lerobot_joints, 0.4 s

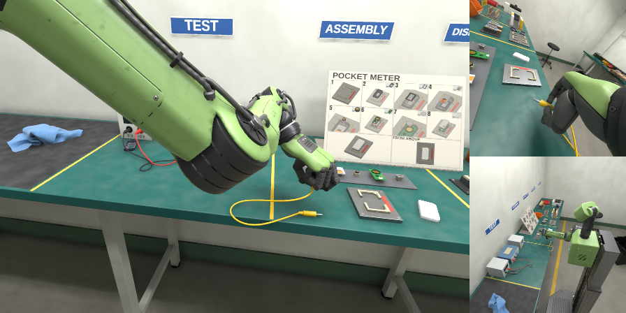R joints 8 43 80 -104 114, 373 -581 48, 4 -17 -99, -56 -82 12, 0, tips 18 36 106, 19 56 108, 6 44 63, -10 43 56. Torso joints 744. Base. Camera -140 -448 367, 89 10 -44, 13 -99 3
{"j1.pos": 7.6, "j2.pos": 43.1, "j3.pos": 80.3, "j4.pos": -103.8, "j5.pos": 114.3, "grip.pos": 0, "thumb_x.pos": 17.5, "thumb_y.pos": 36.0, "thumb_z.pos": 106.0, "index_x.pos": 18.6, "index_y.pos": 56.3, "index_z.pos": 108.3, "middle_x.pos": 6.1, "middle_y.pos": 44.3, "middle_z.pos": 62.8, "ring_x.pos": -9.8, "ring_y.pos": 42.5, "ring_z.pos": 56.5, "t1.pos": 744.2, "forward.pos": 0.0, "left.pos": 0.0, "turn_left.pos": 0.0}

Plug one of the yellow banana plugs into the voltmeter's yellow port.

{"j1.pos": 7.7, "j2.pos": 43.0, "j3.pos": 80.2, "j4.pos": -103.9, "j5.pos": 114.3, "grip.pos": 0, "thumb_x.pos": 20.5, "thumb_y.pos": 57.1, "thumb_z.pos": 90.3, "index_x.pos": 23.7, "index_y.pos": 35.2, "index_z.pos": 91.3, "middle_x.pos": 6.2, "middle_y.pos": 44.4, "middle_z.pos": 62.8, "ring_x.pos": -9.8, "ring_y.pos": 41.7, "ring_z.pos": 57.1, "t1.pos": 744.2, "forward.pos": 0.0, "left.pos": 0.0, "turn_left.pos": 6.6}
